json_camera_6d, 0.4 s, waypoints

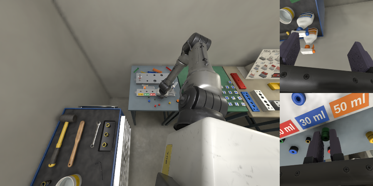R 197 37 884, 0 51 86, 98 18 -10, 15. L -326 530 -26, 0 51 86, -32 82 -48, 94. Base. Head -71 60. Camera 824, 0 -51 -86
{"right": {"position": [0.197, 0.037, 0.884], "rotation": [0.207, -0.844, 0.495, 0.978, 0.179, -0.104], "gripper": 0.015}, "left": {"position": [-0.326, 0.530, -0.026], "rotation": [0.946, 0.280, -0.164, -0.324, 0.816, -0.479], "gripper": 0.094}, "base": [0.000, 0.000, 0.000], "head": [-1.241, 1.040]}

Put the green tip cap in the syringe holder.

{"right": {"position": [0.112, -0.009, 0.892], "rotation": [0.497, -0.748, 0.439, 0.868, 0.429, -0.252], "gripper": 0.009}, "left": {"position": [-0.326, 0.530, -0.026], "rotation": [0.946, 0.280, -0.164, -0.324, 0.816, -0.479], "gripper": 0.094}, "base": [0.000, 0.000, 0.000], "head": [-1.239, 1.040]}
